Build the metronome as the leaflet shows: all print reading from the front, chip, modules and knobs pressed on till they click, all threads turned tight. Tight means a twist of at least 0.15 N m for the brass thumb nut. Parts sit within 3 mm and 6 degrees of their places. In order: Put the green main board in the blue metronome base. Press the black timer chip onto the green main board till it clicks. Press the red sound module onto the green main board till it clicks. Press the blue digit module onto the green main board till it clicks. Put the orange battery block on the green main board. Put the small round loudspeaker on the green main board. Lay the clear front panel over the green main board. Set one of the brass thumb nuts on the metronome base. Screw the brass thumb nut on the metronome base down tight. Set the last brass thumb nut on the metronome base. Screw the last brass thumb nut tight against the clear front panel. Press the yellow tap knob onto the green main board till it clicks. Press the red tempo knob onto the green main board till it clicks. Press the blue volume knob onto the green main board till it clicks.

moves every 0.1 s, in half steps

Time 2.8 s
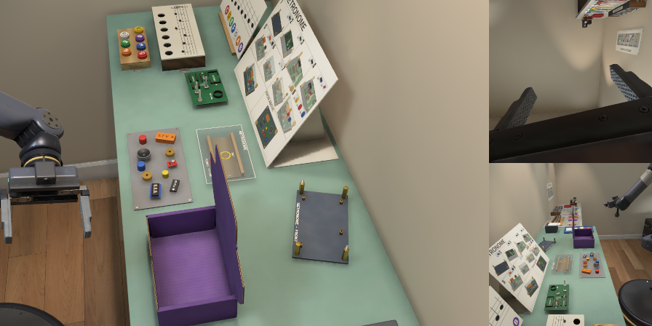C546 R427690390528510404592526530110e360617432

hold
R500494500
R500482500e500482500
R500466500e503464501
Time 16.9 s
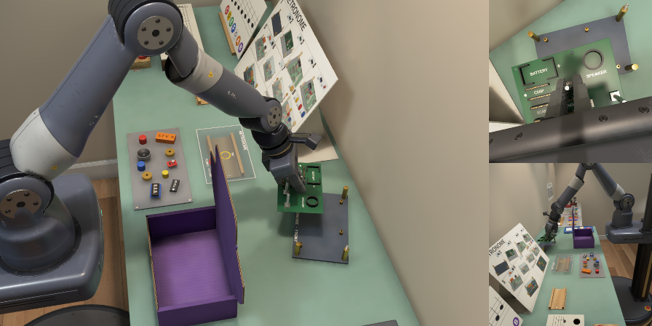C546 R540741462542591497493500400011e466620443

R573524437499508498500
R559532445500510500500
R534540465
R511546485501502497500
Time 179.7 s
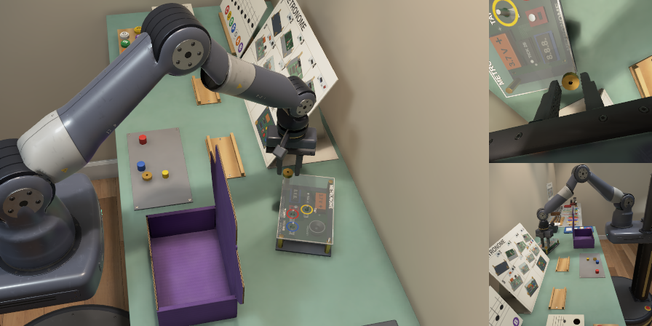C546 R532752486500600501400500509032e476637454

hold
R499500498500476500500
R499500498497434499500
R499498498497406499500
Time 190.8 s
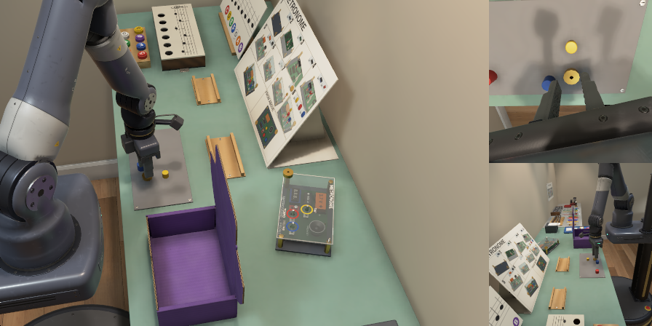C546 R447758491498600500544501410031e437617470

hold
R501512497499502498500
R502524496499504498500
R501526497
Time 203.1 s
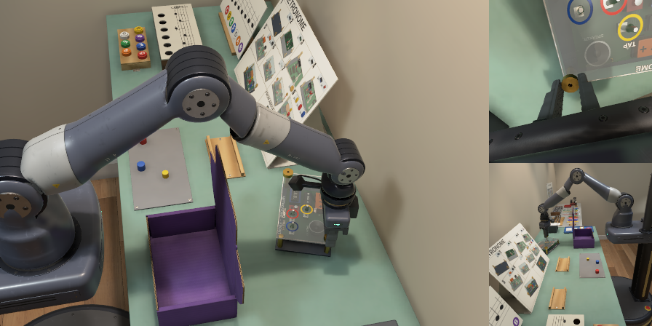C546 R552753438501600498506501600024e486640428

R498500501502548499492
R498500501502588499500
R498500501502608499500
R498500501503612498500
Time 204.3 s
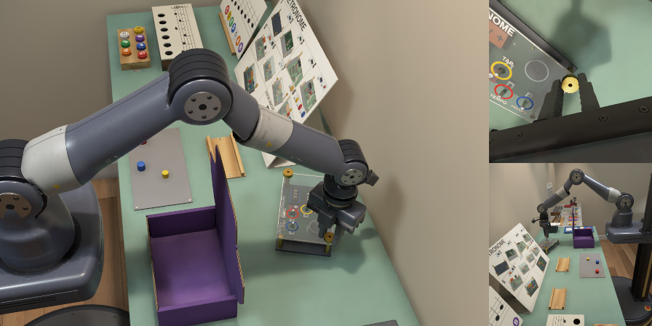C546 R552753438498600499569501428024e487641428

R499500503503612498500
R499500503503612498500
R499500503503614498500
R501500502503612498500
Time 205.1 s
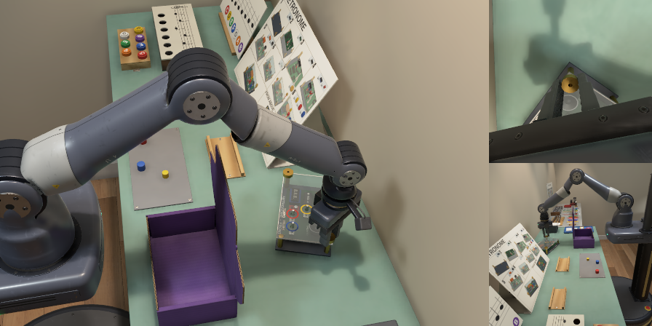C546 R552753438499600501422500438024e487641428

R501500502503612498500
R501500502503614498500
R500500500502612496500
R500500500502612496500
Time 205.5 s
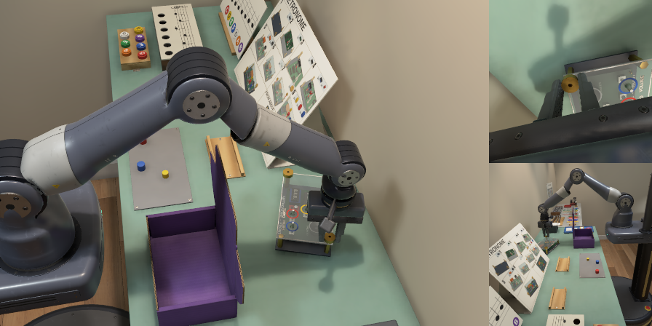C546 R552753438500600501402500517024e486640428

R500500500502612496500
R500500500502612496500
R500500500502612499500
R500500500502604499500
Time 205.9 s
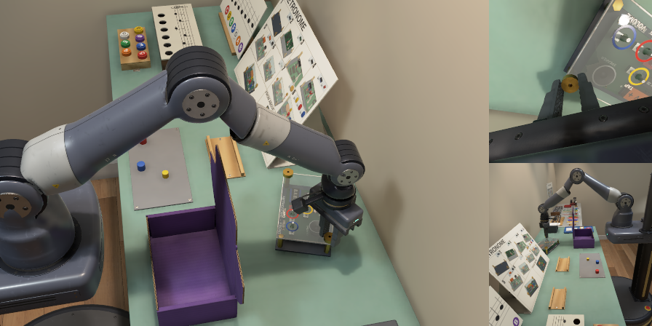C546 R552753438501600499446501584024e486640428

R500500500502564499500
R500500500502524499500
hold
hold
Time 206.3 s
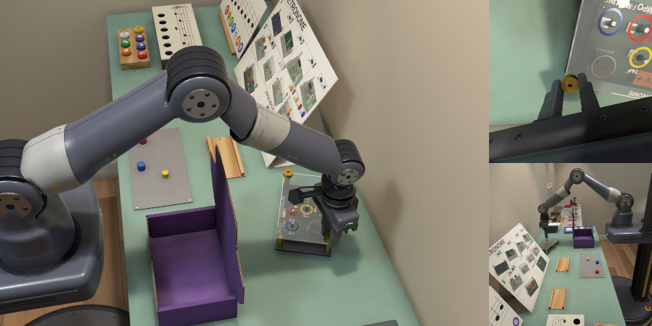C546 R552753438501600499464501593024e486640428

R500500500501500497510
R500500500501500497507
R497500499500498500500
hold
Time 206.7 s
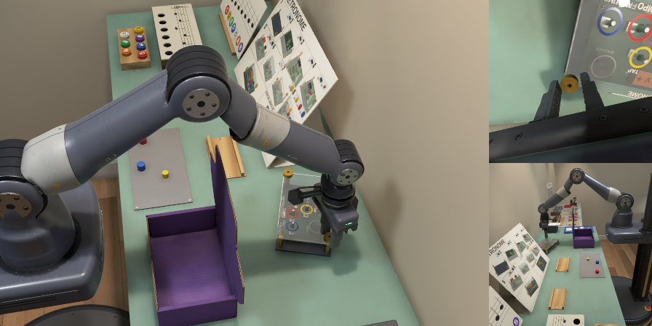C546 R552753438502600499464501593031e486640428

R499498498500492500500
R499498498500454500500
R499498498500412500500
R497498499498392501500
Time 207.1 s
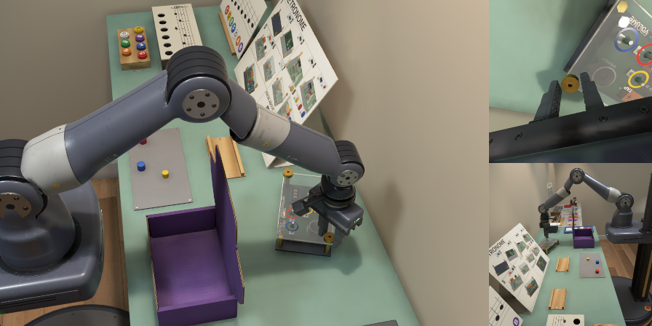C546 R552753438502600500427501569031e486640428

R497498499497388499500
R498498501499388498500
R498498501500388500500
R499498498498390501500
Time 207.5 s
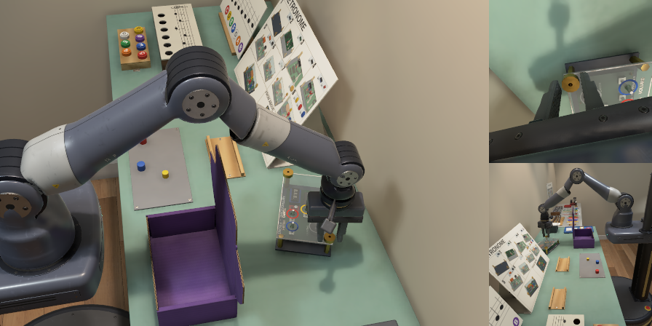C546 R552753439501600502400501493031e486640428

R499500498498388501500
R497500499498386501500
R497498499497388499500
R499498498499388498500
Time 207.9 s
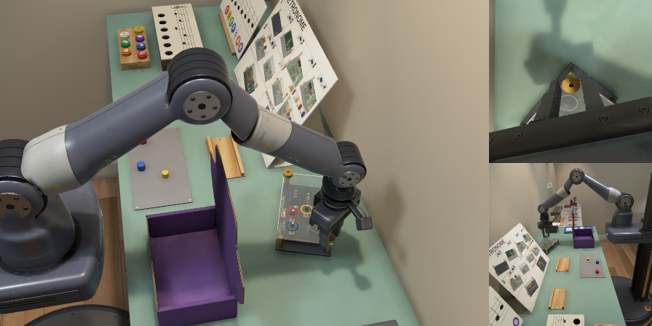C546 R552753438500600501439501421031e486641428

R499498498500388500500
R499498498498390501500
R497498499497388499500
R497498499497388499500
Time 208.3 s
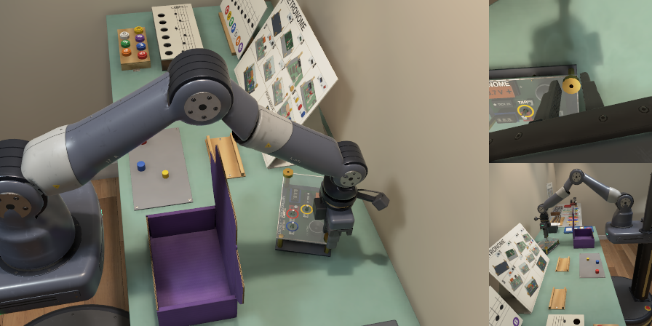C546 R552753438499600501518501402031e487641428

R497498499498388501500
R497498499498388501500
R499498498500388500500
R499498498499388498500
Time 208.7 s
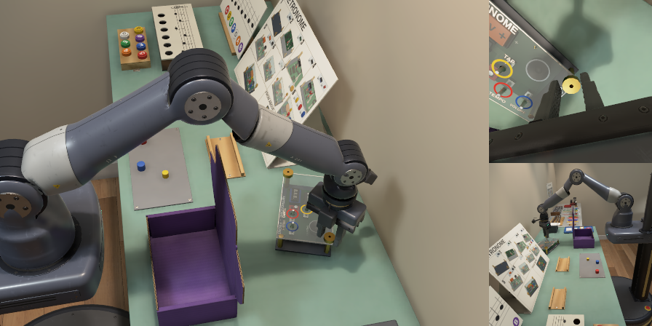C546 R552753438498600500585502447031e487641428

R499500498497390499500
R499498498497388499500
R499498498498388501500
R499498498498388501500
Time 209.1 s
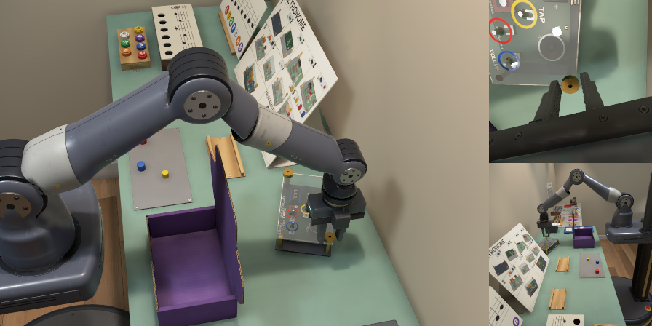C546 R552753438499600498596501528031e487641428

R499500498498388501500
R499498498499388498500
R499498498499388498500
R499498498498388501500
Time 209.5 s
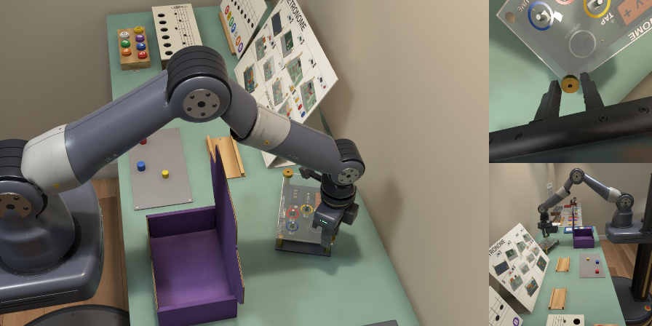C546 R552753438501600498544501590031e486640428

R500500500498396501500
R500498500500434500500
R497498499500476500500
hold
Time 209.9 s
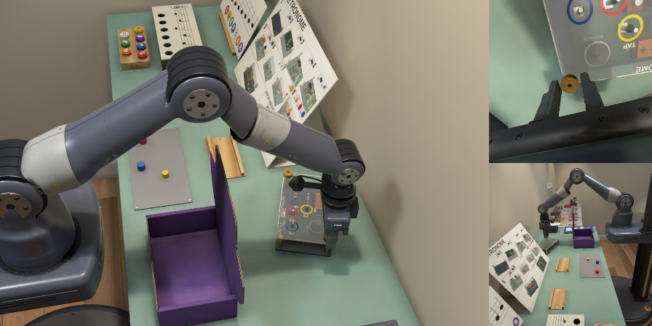C546 R552753438501600499505501600031e486640428

hold
R499498498500500500492
hold
R499498498501500497491
hold
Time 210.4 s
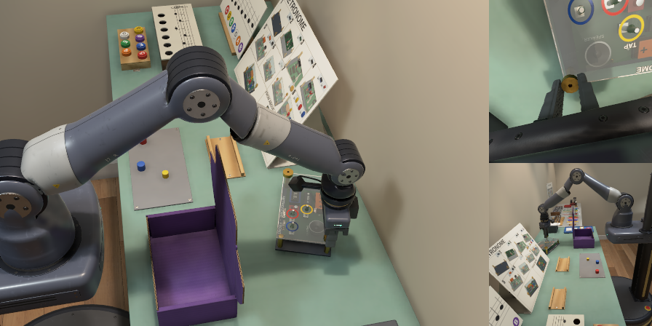C546 R552753438501600499505501600023e486640428

R498498501500508500500
R498498501501548502492
R498498501502590499500
R498498501502608499500
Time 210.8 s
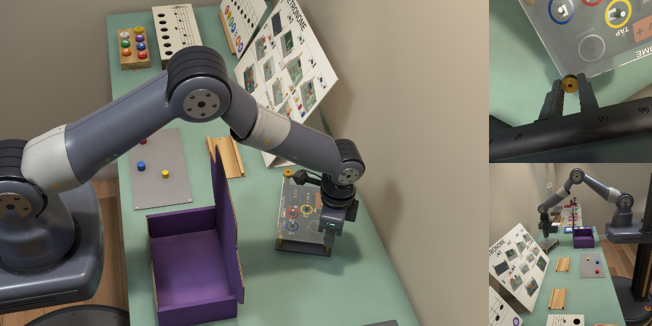C546 R552753438501600498538502592022e486640428

R498498501503612501500
R498500501504612499500
R498500501503614498500
R498500501503612498500
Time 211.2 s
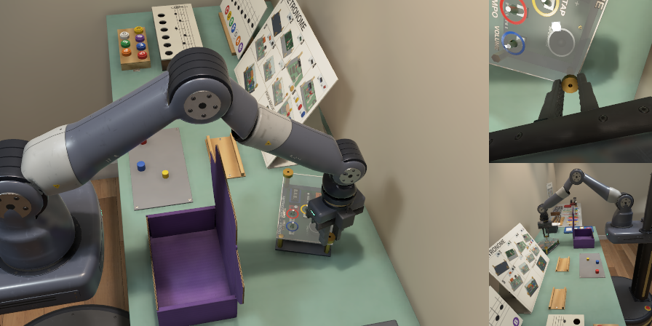C546 R552753438499600498594502534022e487641428

R498500501503614498500
R498500501503614498500
R498500501503612498500
R499500503503614498500
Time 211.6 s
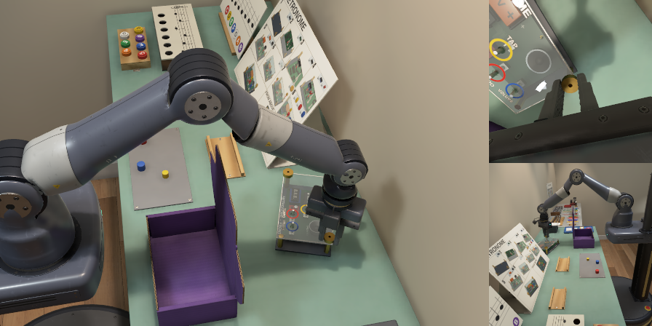C546 R552753438498600499588501453022e487641428

R499500503503612498500
R499500503504612499500
R499500503504614499500
R499500503503614498500
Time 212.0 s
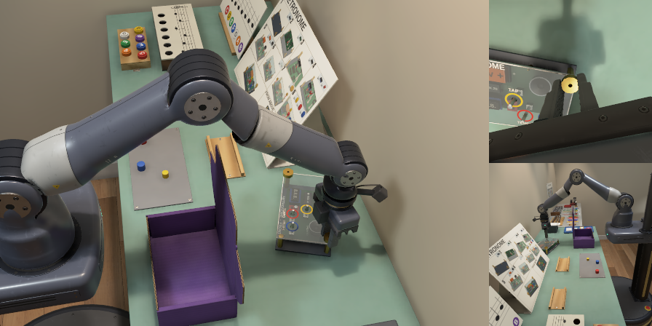C546 R552753438498600500524501403022e487641428

R501500502503612498500
R501500502503614498500
R501500502504612499500
R501500502503612498500
